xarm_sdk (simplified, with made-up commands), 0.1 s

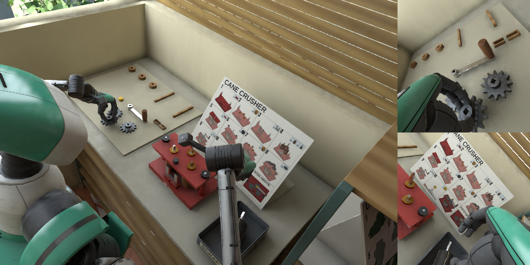R 429 -285 258, -1 0 -100, 98 18 -1, 44, tips 15 17 124, 23 76 126, 6 77 126, -10 40 66, -21 39 59. L 475 331 61, -1 -1 -100, -98 -17 1, 18, tips 15 -30 124, 23 -63 125, 5 -63 125, -10 -43 56, -22 -42 51. Base. Camera 9 -489 846, 59 44 -68, 66 -74 9
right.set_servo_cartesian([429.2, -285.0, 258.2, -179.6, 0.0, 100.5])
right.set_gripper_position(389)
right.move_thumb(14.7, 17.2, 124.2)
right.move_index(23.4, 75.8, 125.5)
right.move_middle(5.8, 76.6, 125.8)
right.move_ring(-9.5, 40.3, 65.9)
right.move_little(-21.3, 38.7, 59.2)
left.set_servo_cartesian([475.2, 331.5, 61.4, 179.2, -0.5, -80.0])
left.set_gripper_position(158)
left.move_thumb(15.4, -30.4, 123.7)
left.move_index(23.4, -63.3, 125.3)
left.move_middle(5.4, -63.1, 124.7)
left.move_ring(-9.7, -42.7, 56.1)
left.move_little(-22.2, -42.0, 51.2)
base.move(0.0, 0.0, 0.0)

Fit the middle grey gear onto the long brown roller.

right.set_servo_cartesian([428.9, -285.0, 258.1, -179.7, -0.1, 100.5])
right.set_gripper_position(394)
right.move_thumb(15.0, 16.5, 124.5)
right.move_middle(5.8, 76.9, 125.6)
right.move_ring(-9.6, 40.4, 65.7)
right.move_little(-21.2, 38.7, 59.2)
left.set_servo_cartesian([477.5, 316.1, 68.5, 179.1, -0.5, -81.5])
left.set_gripper_position(26)
left.move_thumb(16.9, -48.1, 118.0)
left.move_index(21.7, -52.5, 121.5)
left.move_middle(5.5, -54.5, 121.4)
left.move_ring(-9.8, -42.9, 56.5)
left.move_little(-21.8, -41.5, 51.6)
